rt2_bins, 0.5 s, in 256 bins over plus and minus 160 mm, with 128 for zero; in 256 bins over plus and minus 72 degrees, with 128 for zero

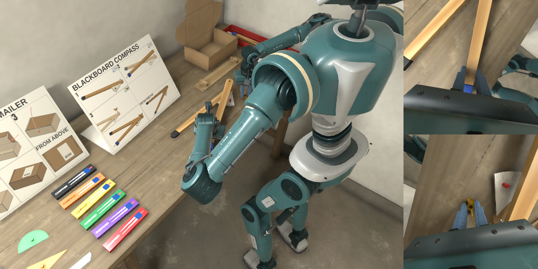R 426 -48 20, -1 0 -100, 53 85 0, 18. L 306 232 31, 31 -39 -86, -78 -62 0, 22. Base. Camera -357 776 976, 54 -40 -74, -59 -80 0

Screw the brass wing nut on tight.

0 131 128 144 128 128 128 255 128 128 128 128 128 128 255 128 128 128
